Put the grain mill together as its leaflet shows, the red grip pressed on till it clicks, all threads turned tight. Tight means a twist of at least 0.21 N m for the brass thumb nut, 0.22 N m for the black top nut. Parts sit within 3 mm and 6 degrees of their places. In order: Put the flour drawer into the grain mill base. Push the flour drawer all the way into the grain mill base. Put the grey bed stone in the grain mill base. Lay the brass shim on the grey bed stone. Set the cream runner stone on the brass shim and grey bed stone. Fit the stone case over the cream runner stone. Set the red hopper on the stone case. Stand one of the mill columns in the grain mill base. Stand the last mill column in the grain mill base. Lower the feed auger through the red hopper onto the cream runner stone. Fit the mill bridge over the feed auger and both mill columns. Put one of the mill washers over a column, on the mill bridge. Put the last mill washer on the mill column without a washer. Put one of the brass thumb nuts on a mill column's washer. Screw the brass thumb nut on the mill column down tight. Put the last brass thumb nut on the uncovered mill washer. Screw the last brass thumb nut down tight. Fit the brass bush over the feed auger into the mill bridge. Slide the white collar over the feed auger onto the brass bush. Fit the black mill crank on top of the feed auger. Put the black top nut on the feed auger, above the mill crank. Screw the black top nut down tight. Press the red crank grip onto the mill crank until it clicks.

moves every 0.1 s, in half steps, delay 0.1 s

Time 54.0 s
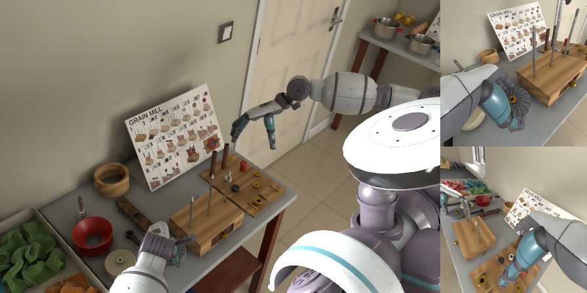C541 R554748546494595469402500519119t522486652i530629653m506630654e692684530 L488790456530594516546500411090t520496654i530386655m506386654e467736310

L515392519500494500500e479480527
L515390519500494500500t505458496e480482533
L515392519500492500500e478482539
L515392519500492500500e478480543
L517392521500492500500e478480551
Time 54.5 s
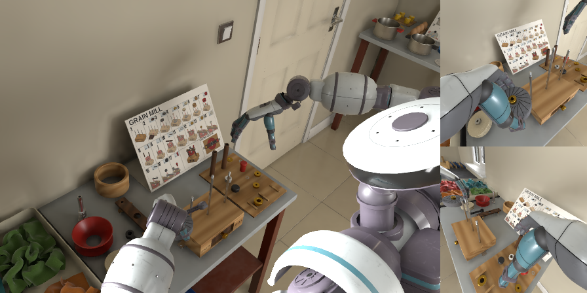C541 R554749546494595469402500519119t522486652i530629653m506630654e692684530 L492763461529594518552500415090t522496654i530386655m506386654e461730317

L521396527500492500500e479484565
L528404537500488500500e480492583
L543422552500480500500e487506613
L553440568500474500500e499518640
L562454579498472500500e510520658
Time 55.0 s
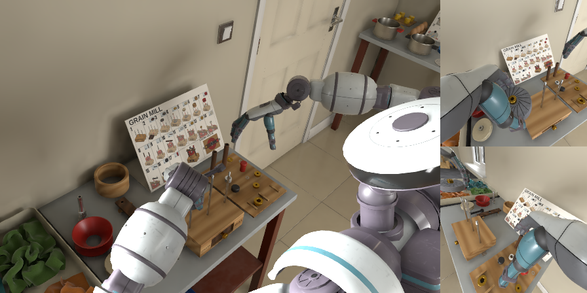C541 R554748546494595470402500519119t522486652i530629653m506630654e692684530 L499739471527594522563500422090t522496654i530386655m506386654e456728336

L564464581498470500500e520516661
L560478575500472502500e527512647
L553496566500476502500e532514623
L540508550500480500500e530514587
L530516535500486500500e525514555
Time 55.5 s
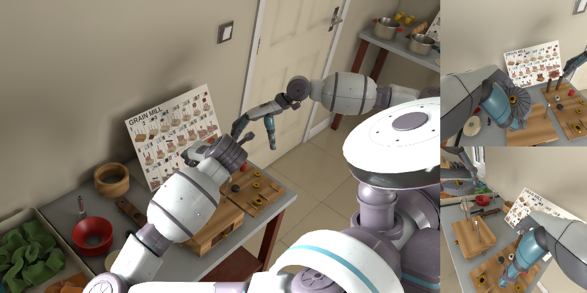C541 R554749547494595469402500519119t522486652i530629653m506630654e692685530 L513734491521594527580500440090t522496654i530386655m506386654e461732374

L515518517e515512525
L506514508500498500500e506508508
L500504502
hold
hold
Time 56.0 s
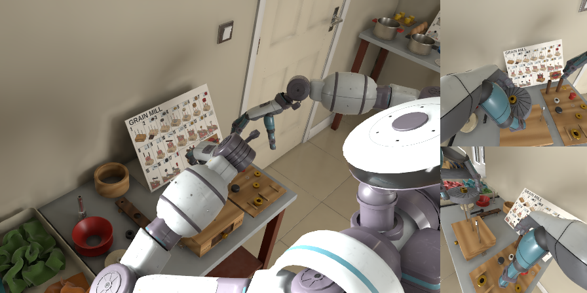C541 R554748546494595469402500519119t522486652i530629653m506630654e692684530 L516737494519594528583500444090t522496654i530386655m506386654e464735381

hold
hold
L502500500500500502500
L504502500
L506504502500500502500
L504506500
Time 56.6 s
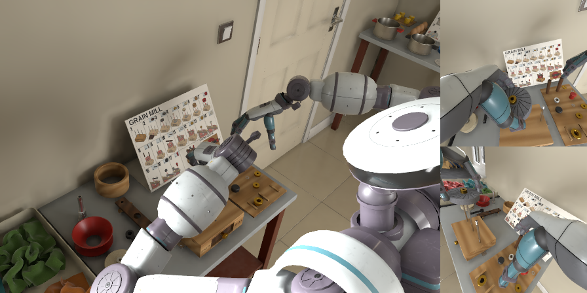C541 R554749546494595469402500519119t522486652i530629653m506630654e692684530 L517738495518594528583501444090t522496654i530386655m506386654e465735382

L502506500
L500504500
L500502500
L500504498
L500506498t502458496i498530499m501512500
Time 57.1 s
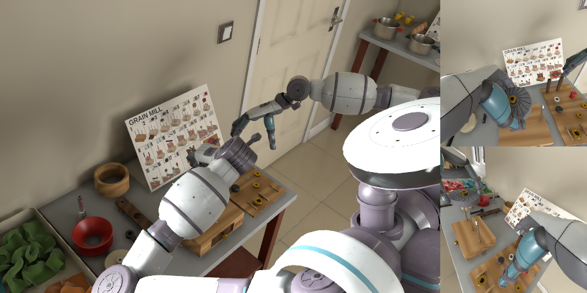C541 R554749546494595469402500519119t522486652i530629653m506630654e692684530 L517740495518594528583501444090t522496654i530386655m506386654e465736381

L500506500
L500502500
hold
hold
L500522498
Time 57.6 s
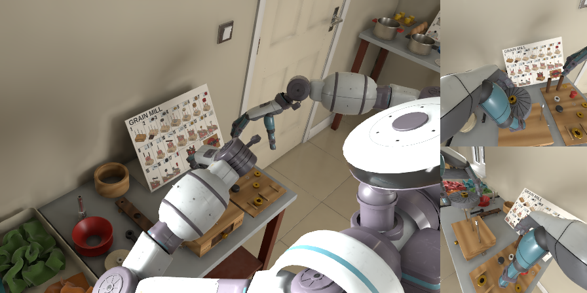C541 R554749546494595469402500519119t522486652i530629653m506630654e692684530 L517741495518594528583501444090t522496654i530386655m506386655e465737381

L500548500e505518480
L500568498t502458495i500528499m500513499e507524474
L498564500e509526474
L500564498e511526473
L500564498e511526475
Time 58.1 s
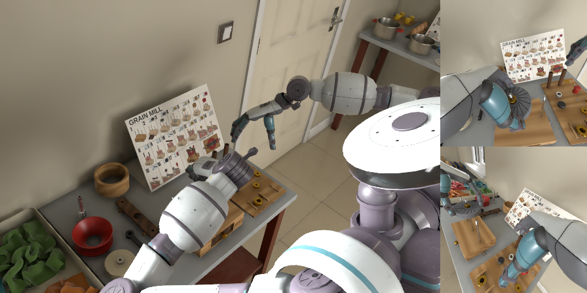C541 R554749546494595469402500519119t522486652i530629653m506630654e692684530 L517755495518594528583501444090t521496654i530386655m506386655e467742376

L500564500e511524477
R500500500 L500566500e513524477
L500562500e513522477
L500564498e513522479
L500566500e513522479
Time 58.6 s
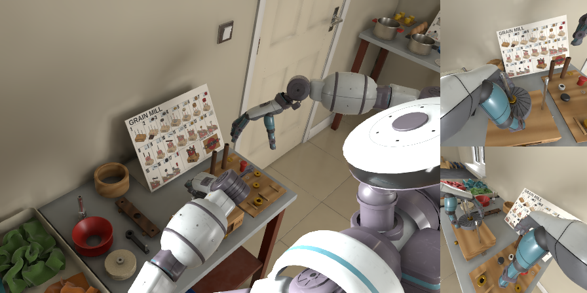C541 R554748546494595469402500519119t522486652i530629653m506630654e692684530 L517773495518594528583501444090t521496653i530386655m506386655e470748370

L500562500e513520481
L500552498e511516485
L500540498t504458496i499528499e510512490
L500528500
L500514500
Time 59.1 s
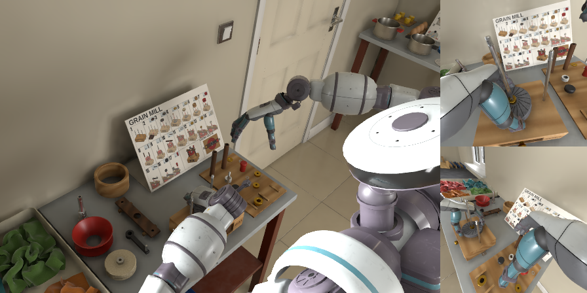C541 R554749546494595469402500519119t522486652i530629653m506630654e692684530 L517787495518594528583501444090t521496654i530386655m506386655e473753365

hold
L500502500
L500502500498500500500
hold
hold
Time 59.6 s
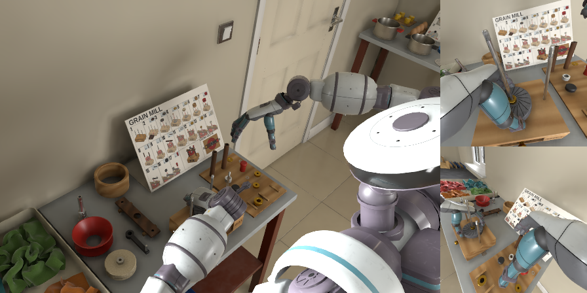C541 R554749546494595469402500519119t522486652i530629653m506630654e692684530 L517789495517594528583501444090t522496654i530386655m506386655e474754365

hold
Ri499500500m500492501
Ri496500500m500460493
Ri494500500m501433467
Ri494500500m503441446
Ri497500500m498470456 Lt504458496i498528499
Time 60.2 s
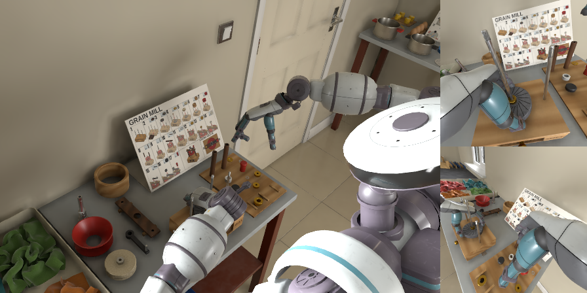C541 R554749546494595469402500519094t522486652i527627654m509573633e692684530 L517789495517595528583501444090t522496654i530386655m506386655e474754365

Rm501490473
Ri498501500m501498489
Rm501499494
L500498500500500500500
hold
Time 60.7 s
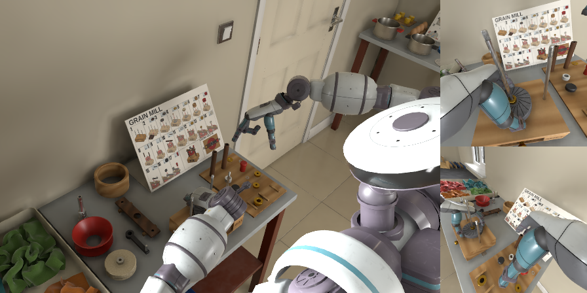C541 R554749546494595469402500519085t522486652i522629653m509555593e692684530 L517789495517595528583502444090t522496654i530386655m506386655e474754365

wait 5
L500498500500500500500
Rt500501500i500497501 Lt503460496i499527499m501512499
R498504506500498500500t500504501i500489502 L500500500t501480500i500513501m500506500
R495512516500494500500t500507501i500486502 Lt500501500i500500501m500500501
R489522531500492500500t499509501i499487501 Li500499500m500499500
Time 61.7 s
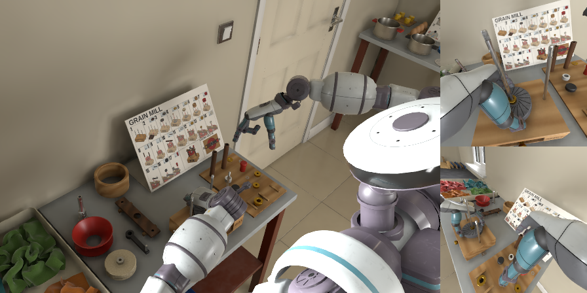C541 R554749547495595469402500518079t522489652i522622654m509554593e692685530 L517788495517595528583502444091t523497654i530385655m506386655e474754365

R486530541498490500500t499510500i499489500
R482534547498486500500t500510500i500489500 Lt500499500i500500499m500499499
R482536551500486500500t500510500i500489495 Lt500501500i500499500m500498500
R482536551500486500500t500510500i501490489 L500482500500500498500t500505500i500495500m500494500
R482536551500486500500t500509499i502491485 L500452498t499510500i500491500m500491500
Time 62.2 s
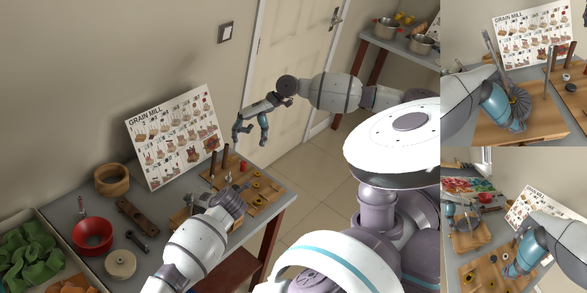C541 R550757559498595468400500507052t521505653i521601651m509554593e682689535 L517788495517595528583502444096t522500653i530383654m505383655e474754365

R480536551500484500500t501510493i503492486 L494422496500504498500t499509500i500493500m500492500e477470513
R481536553500484500500t502512485i502497492e437520517 L484406495500510500500t499504500i500497500m500497500e464452508
R482536551500486500500t502511482i501497497 L467412488498520500500i500501500e453440484
R482536551500486500500t501509487i500497499 L451434480498532500500i500501500e448436454
R482540547500486498500t500503495 L441452475498538500500e447436434
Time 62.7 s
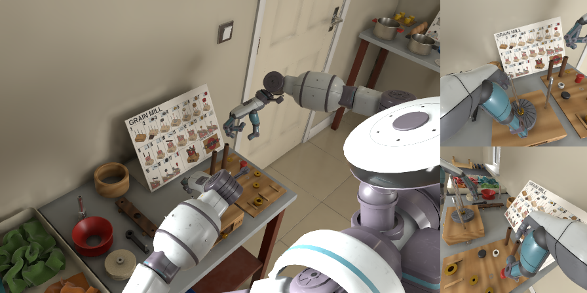C541 R545767572502594467400499493029t524523636i525591635m509554593e666696539 L513768493520595525576501435113t521509653i530376655m505375655e467745365

R482542545500486498500t500502499 L437458473500540498500e450434428
R484546539500490498500 L437462475500540498500
R489558531502492498500t500502499 L437472475500540498500
R493560522502494500500 L439478475500540500500
R495560518502494500500t500501500 L439484475500540500500
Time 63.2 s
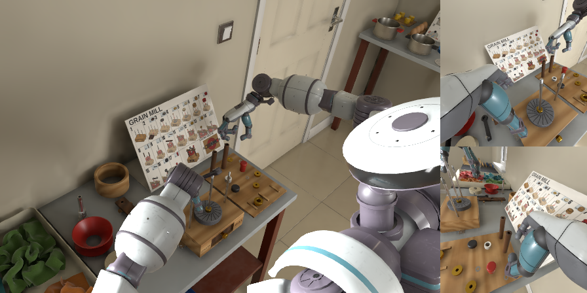C541 R541779582506594466402500483024t524527633i525589635m509554593e649703540 L497759485527595516548500413113t521509653i530376654m505375655e456729349

R497564514500496500500 L439486475500540500500
R495564514500496500500e454526494 L439488475500540498500
R495564514 L437490475500540498500
R495560514502496500500 L439490477500540500500
R497556512502496498500 L439488477500540500500
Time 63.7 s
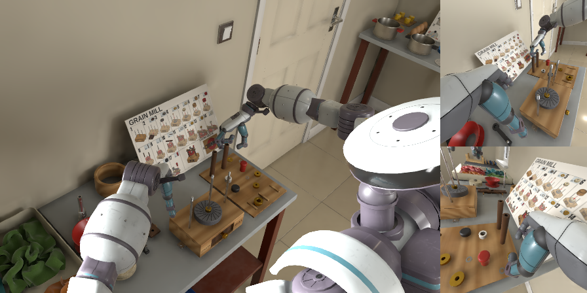C541 R539796586507594466402500479024t524528633i525589635m509554593e636712539 L482755478531595505514500401113t521509653i530376654m505375655e451717338

R496546510502496498500 L441488477498540500500
R496534508 L443490477498538500500
R498522504500498500500 L445490477500538500500
R500508504 L455490482500530500500
R500502502 L473494489498518500500
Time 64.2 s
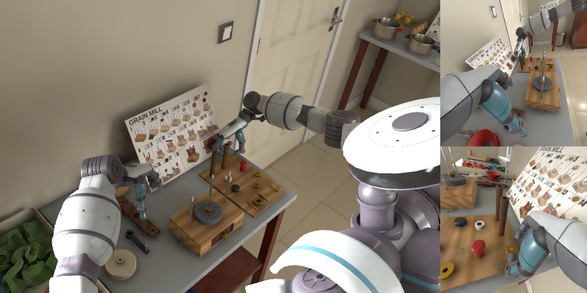C541 R539805588508594466403500476024t524528633i525589635m509554593e626718536 L467752471530595494479501402113t521509653i530376654m505375655e450714338

L490500494498510500500
L496500498
hold
hold
R500500498
R500504496
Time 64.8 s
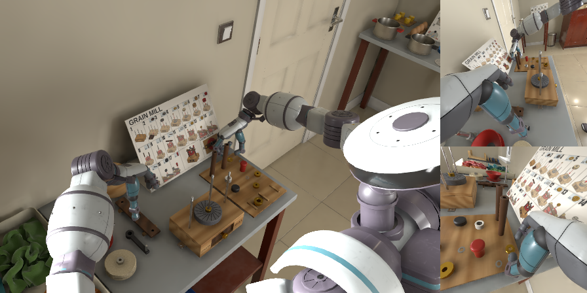C541 R539805588508594467403500476024t524528633i525589635m509554593e625718536 L465751470530595491472500404113t521509653i530376654m505375655e450714340

R502508494
R502510494
R500508494
R500510496
R500510498
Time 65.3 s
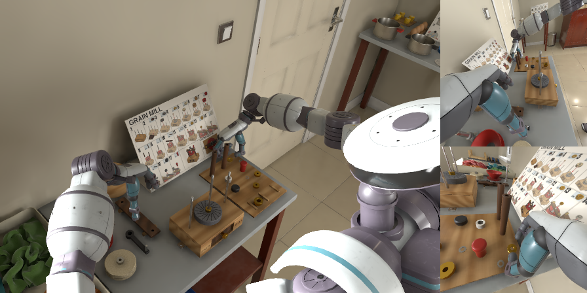C541 R539807587508594467403500476024t524528633i525589635m509554593e626719536 L465751470530595491472500404113t521509653i530376654m505375655e450714340

R500510500
R500506500
R500506500
R500506500
R500506500
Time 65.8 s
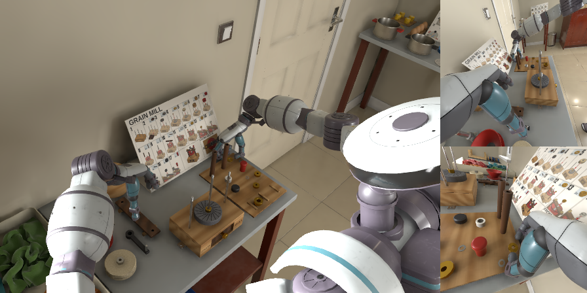C541 R539809587508594466403500476024t524528633i525589635m509554593e625720535 L465751470530595491472500404113t521509653i530376654m505375655e450714340

R500500500
hold
hold
hold
hold
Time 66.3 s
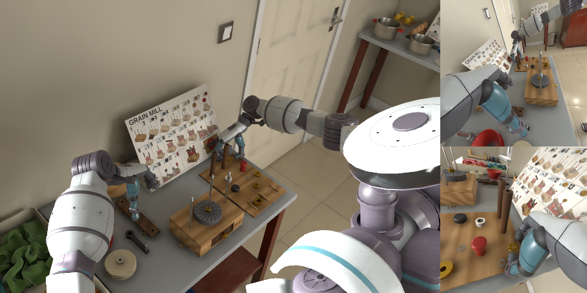C541 R539810587508594467403500476023t524528633i525589635m509554593e625720535 L465751470530595491472500404113t521509653i530376654m505375655e450714340

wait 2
R500502500t500504500i500497500
Rt500505500i500495500
hold
R500502500i501495500
Ri501495500
Rt500502500
R500502500t500503500i500496500
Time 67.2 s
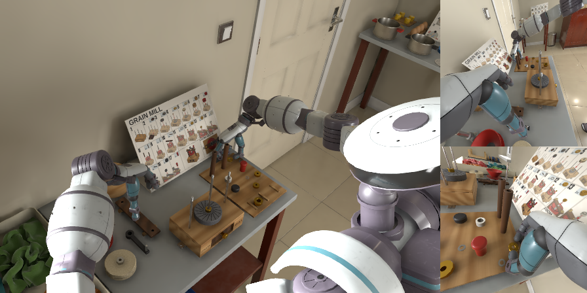C541 R539810587508594467403500476015t524532633i526582635m509554593e625720535 L465751470530595491472500404113t521509653i530376654m505375655e450714340

Rt500504500i500496500
Ri500496500
Rt500503500i501496500
Rt500499500i500500501
Rt500501499i500498499m500500498
